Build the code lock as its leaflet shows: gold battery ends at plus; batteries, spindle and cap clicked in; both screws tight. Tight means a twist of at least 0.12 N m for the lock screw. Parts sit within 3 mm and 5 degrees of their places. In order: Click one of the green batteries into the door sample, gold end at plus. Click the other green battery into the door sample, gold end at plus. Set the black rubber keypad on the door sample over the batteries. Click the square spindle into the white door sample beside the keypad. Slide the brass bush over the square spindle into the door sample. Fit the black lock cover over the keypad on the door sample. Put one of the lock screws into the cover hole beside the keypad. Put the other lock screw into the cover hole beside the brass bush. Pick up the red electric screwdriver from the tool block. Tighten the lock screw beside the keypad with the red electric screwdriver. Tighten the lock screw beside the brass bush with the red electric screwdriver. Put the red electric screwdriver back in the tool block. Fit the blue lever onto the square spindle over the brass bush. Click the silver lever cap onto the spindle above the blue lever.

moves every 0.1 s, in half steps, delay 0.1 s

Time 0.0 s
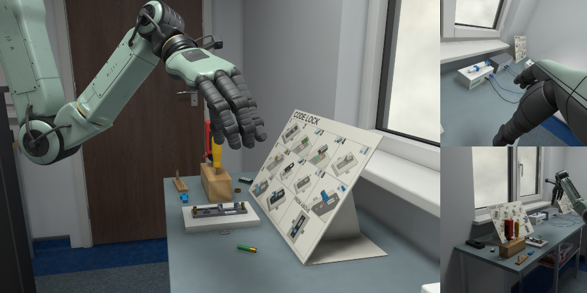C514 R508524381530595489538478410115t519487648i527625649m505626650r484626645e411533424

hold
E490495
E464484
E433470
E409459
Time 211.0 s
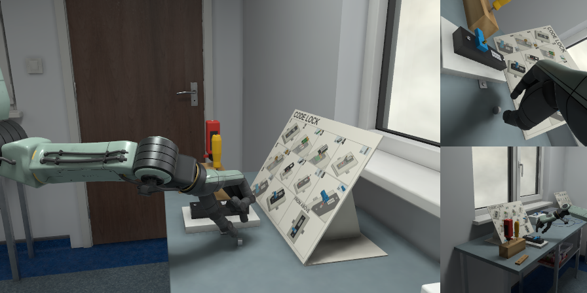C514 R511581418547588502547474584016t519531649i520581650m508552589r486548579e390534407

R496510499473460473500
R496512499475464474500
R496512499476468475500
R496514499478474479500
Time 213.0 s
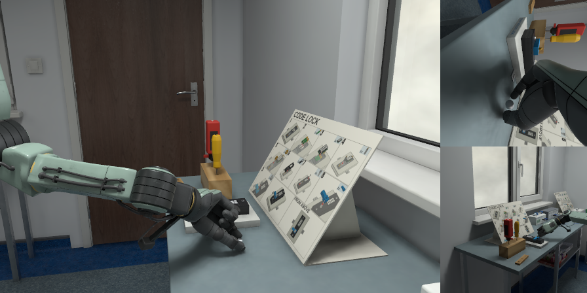C514 R510591418574567503496500600016t519531649i520581650m508552589r486548579e391533407

hold
Rt500502500i500498500
Rt500505500i500495500
hold
Rt500504500i501495500
Rt500504500i501495500
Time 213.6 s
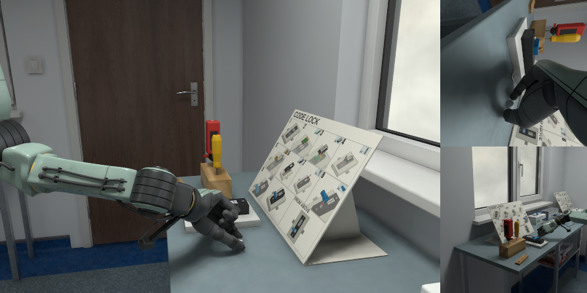C514 R510591418574567503496500600010t519535649i521577650m508552589r486548579e391533407

Rt500504500i501495500
Rt500504500i500495500
Rt500501500i500499500
Rt500503499i500496499m500500499
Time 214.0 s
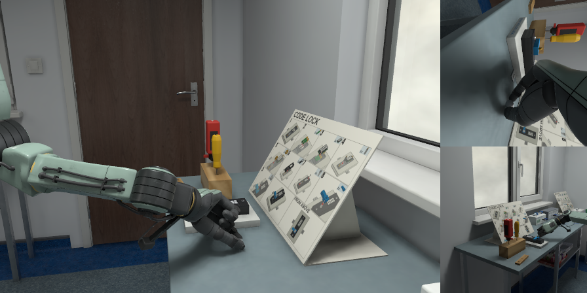C514 R510591418574567503496500600004t519539649i521572651m508552589r486548579e391533407

Rt501505498i501494498m500500496r500500497
Rr500500496
Rt501506498i501494498m500500496
Rm500500496r500500497
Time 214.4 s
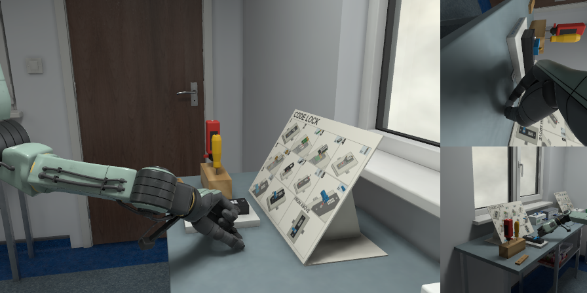C514 R510591418574567503496500600003t519539648i521571650m508552586r486548577e391533407

Rt501507499m500500496r500500497
Rm500500496r500500497
R500498500i501494499m500500496r500501497
R500492500r500501497
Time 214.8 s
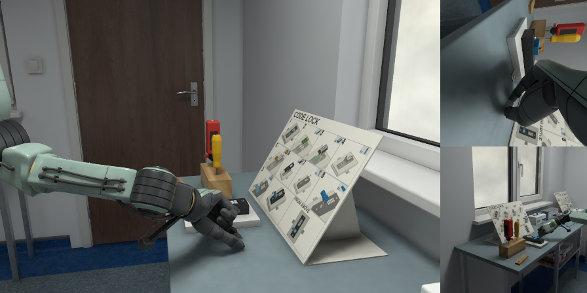C514 R510591418574567503496500600003t519540649i521571650m508553582r487548573e391533407

R500486500500502503500
R502486501501506508500t500506498i501493498m500501499r500501498
R503490502501510516500
R504490501501514523500
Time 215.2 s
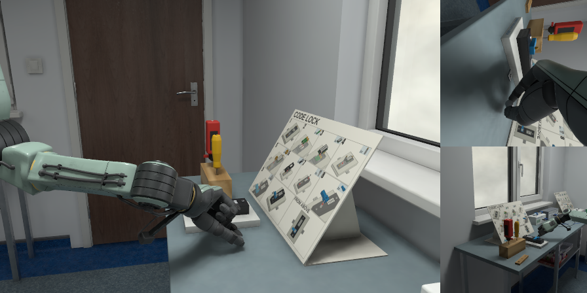C514 R510589418572569502498499600003t519540649i521571651m508553579r486550570e391533407

R504492501501518528500
R506492502502518531500
R508492503502520531500
R506494502505520531500
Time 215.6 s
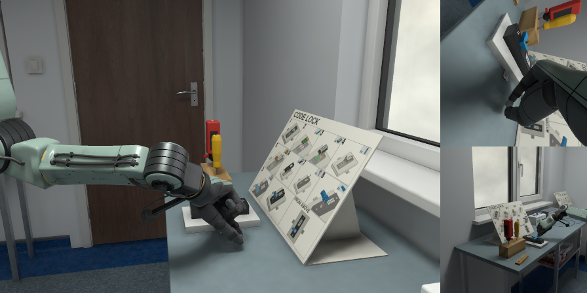C514 R511588418556582495511499599004t519540648i522571650m508554578r486550569e395533407

R506496502506520532500
R507496500509520532500
R508496499509520532500
R507498498509520532500
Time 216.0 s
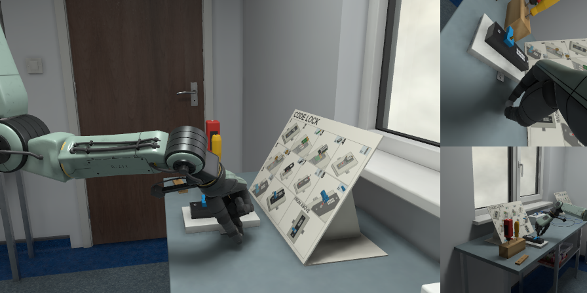C514 R511587418534594492526499596004t519540648i522571650m508554578r486550569e404531406

R507498498510520530500
R507498498511520528500
R507498498513520530500
R507500498514522528500
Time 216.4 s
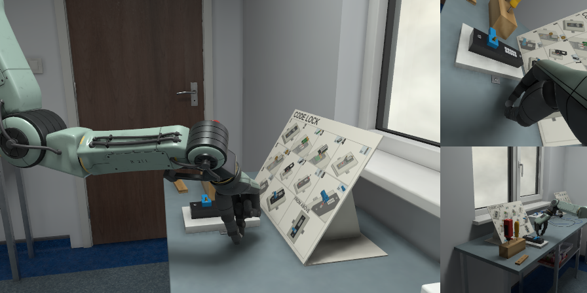C514 R512587418511599496541499591004t519540648i522571650m508554578r486550569e413528404

R505500496514522528500
R504500495517520527500
R506500495518520526500t502507499m500500499r500501500
R505504496518520526500
